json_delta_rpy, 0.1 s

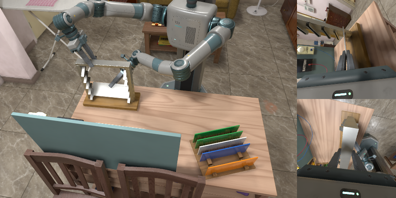R 681 -332 334, -11 33 -94, -94 -34 -1, 44. L 620 -295 101, 82 -35 -45, -54 -19 -82, 4. Base. Camera 1347 416 1110, -56 -33 -76, -47 88 -4

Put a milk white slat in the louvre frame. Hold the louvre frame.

{"right": {"grip": 0.26}, "left": {"position": {"x": 5.8, "y": 1.7, "z": -4.6}, "grip": 0.00}}
